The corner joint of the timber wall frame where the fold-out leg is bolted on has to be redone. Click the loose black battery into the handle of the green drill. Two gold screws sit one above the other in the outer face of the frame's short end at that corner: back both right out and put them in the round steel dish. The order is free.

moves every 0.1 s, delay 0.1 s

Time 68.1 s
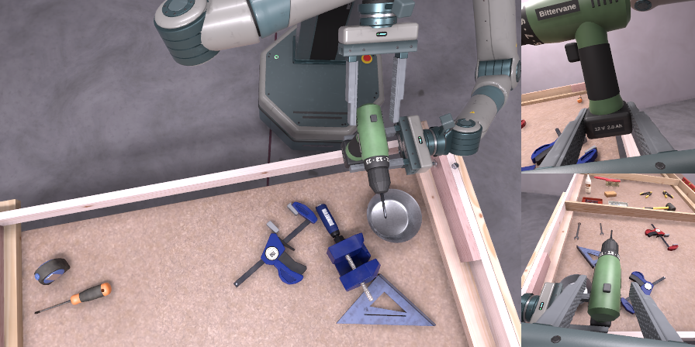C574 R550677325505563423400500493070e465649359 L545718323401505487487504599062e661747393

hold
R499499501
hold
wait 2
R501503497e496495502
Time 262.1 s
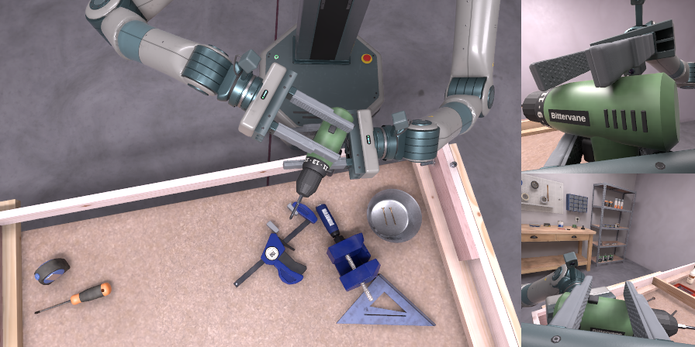C574 R533664309588518456455502411051e417684393 L506682313400498494494499600055e628728366

R488493512499500498500
R477493520498501496500
R464497530497501494500
R453501537495500491500
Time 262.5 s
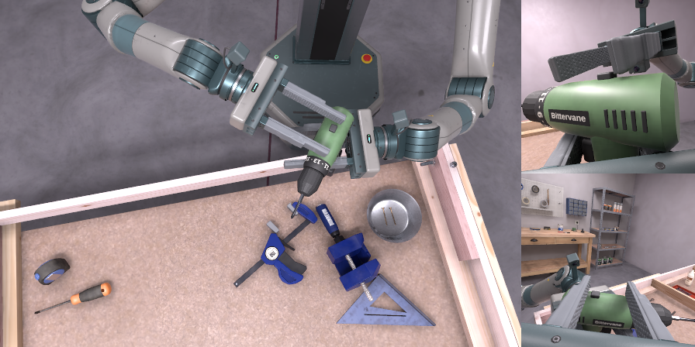C574 R527663313588515455454502411057e414685397 L506682313400497493493500600055e628729366

R449504538494500489500e471521563 L500495502
R453507535493500487500e475519563 L500492502
R464509527493500486500e485522550 L501488501
R474511520493500485500e495532538 L502485501
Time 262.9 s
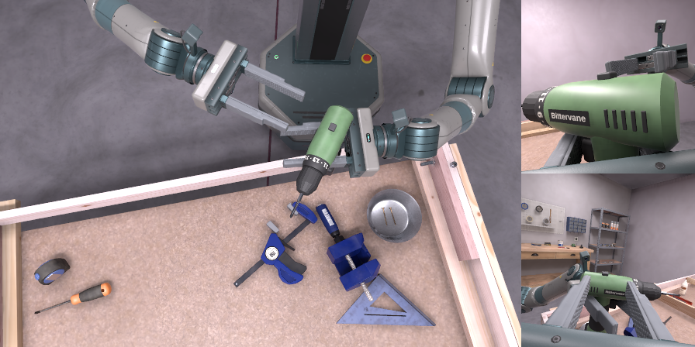C574 R510665325589500454454502411057e403691419 L506681314400497493493500600055e628728366

R481512514492500484500e505545526 L502482501
R484514511491500482500e514558520 L501479501
R488516508490500480500 L501477502
R493517505489500479500 L501476502
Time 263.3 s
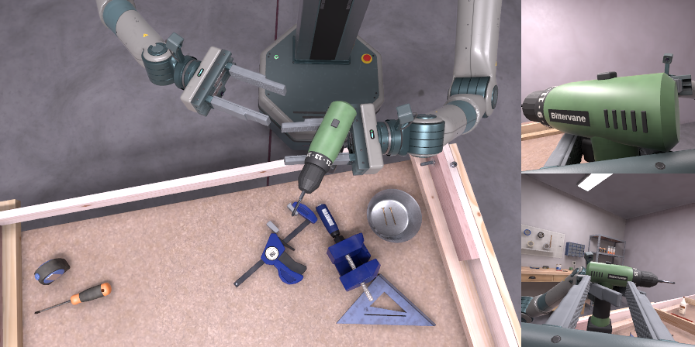C574 R504669330587481455454502411057e403703431 L506676313400497493493500600055e628725364

R501518502489501479500 L501476502499500499500
R508517499489501479500 L502476501
R517514495490501480500 L501476501
R525510490490500480500 L501476502
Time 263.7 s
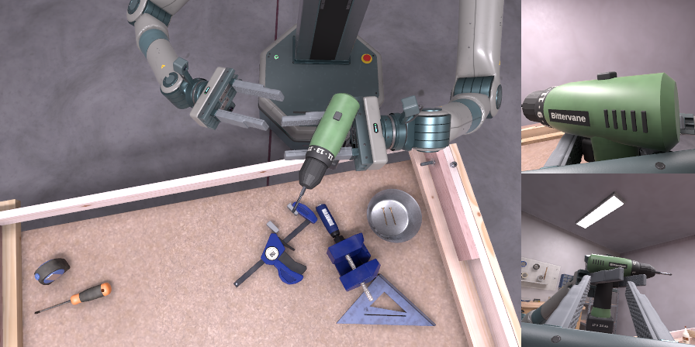C574 R503676330577452459454502411057e418733433 L506668313400497493493500600055e628721361

R533505486491500482500 L501478502
R537500484492499485500 L502480502
R538495484494497490500 L502483502
R535491484496495494500 L501488502
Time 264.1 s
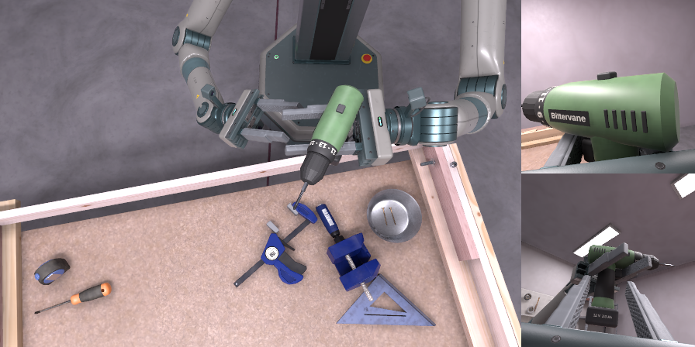C574 R512678326566434465455502411057e444754425 L506662313400497493493500600055e627716358

R530489485498494497500
R524489488499495499500
R517492492500496500500
hold
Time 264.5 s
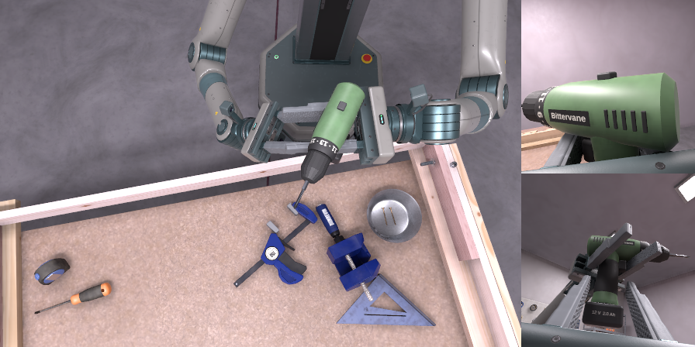C574 R523675319564429472461501408057e456756414 L506659313400497493493500600055e627714357

R504497500
hold
hold
hold
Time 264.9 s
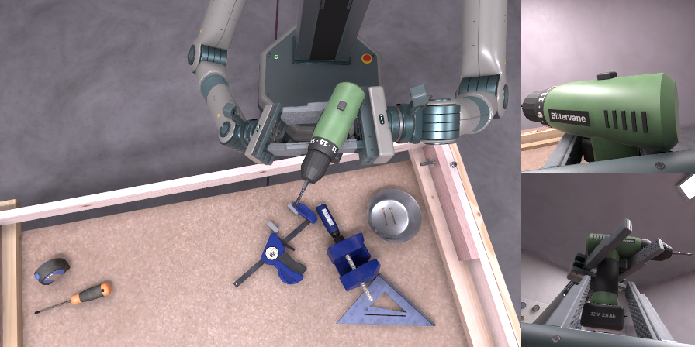C574 R525674319565429473462501407057e457755412 L506659314400497493493500600055e627714358

R503497501
R506494500500500501500
R510489499
R513485499500499502500
R515484498
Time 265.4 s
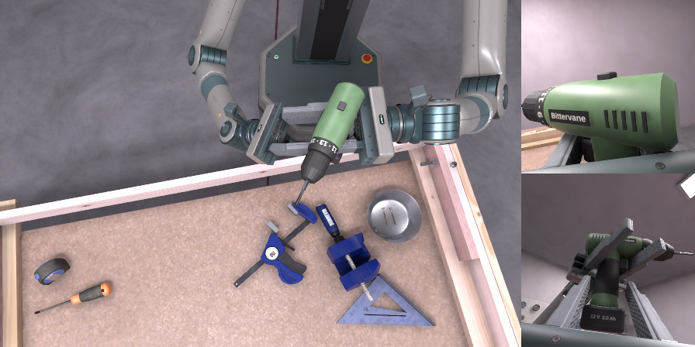C574 R526673318565429473462501407057e457754410 L506659313400497493493500600055e627714358

R514485498499499502500
R512487498
R509490499500500501500
R507493500
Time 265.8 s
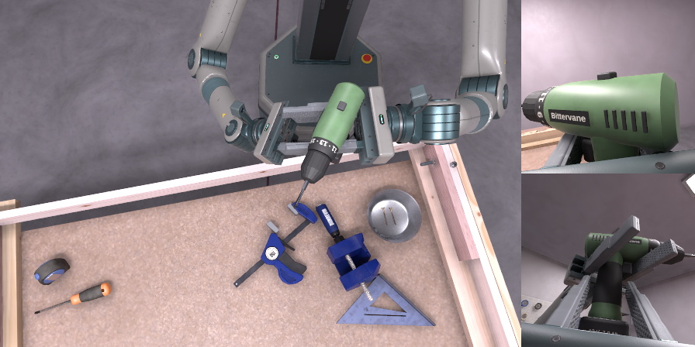C574 R530669317567430474463500407057e457752406 L506659313400497493493500600055e627714358

R505495501
hold
hold
hold
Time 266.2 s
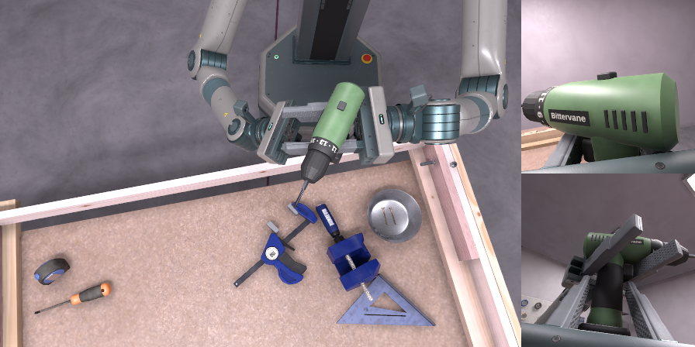C574 R532667316567431473463500407057e457751404 L506659314400497493493500600055e627714358

R501499502500500500460
R501499502500500500460
R501499502499500500460
R501499502499500500490
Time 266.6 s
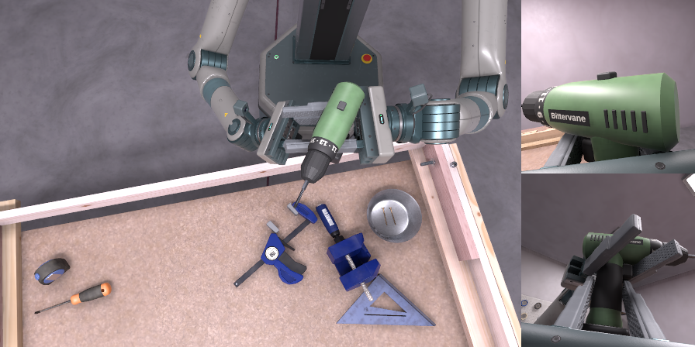C574 R532667316567431473463501407046e457751404 L506659314400497493493500600055e627714358

R501499502500500500490
R501498502500500500490
hold
hold
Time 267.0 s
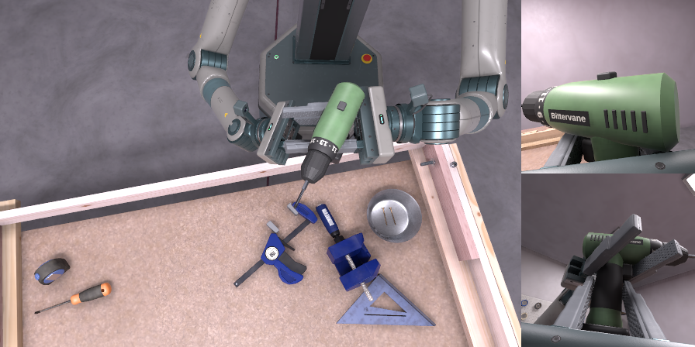C574 R532667316567431473463500407046e457751404 L506659314400497493493500600055e627714358

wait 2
L502500501500500500521
R501498502
R501496502 L501502502
R501494503 L501502501
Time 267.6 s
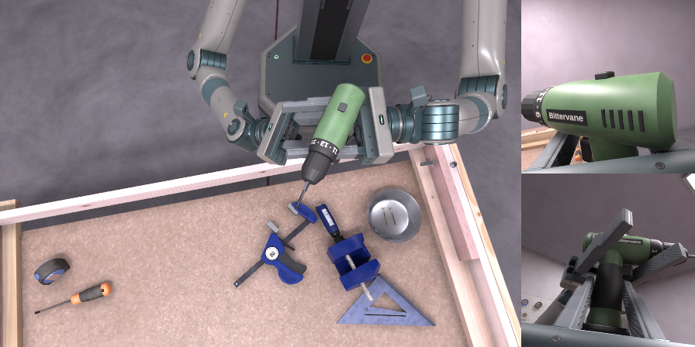C574 R532667316567431473464501407046e457751404 L506660314400496493493499600075e627715358

R501493503 L501503501
L501503502
L501502502
R502494502
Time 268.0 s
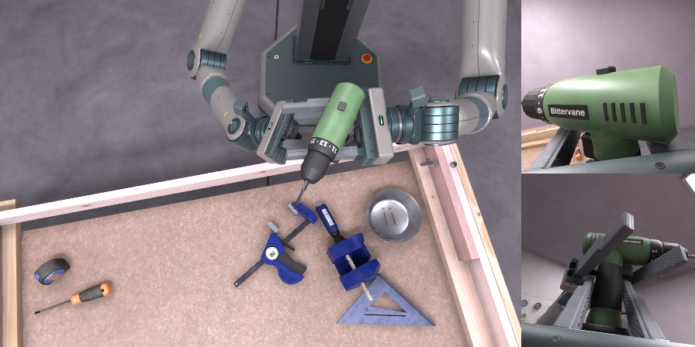C574 R532666316567431473463501407046e457751405 L506661313400496493493500600076e627715358

hold
hold
L502499502500500500520
L504499502
L512499503
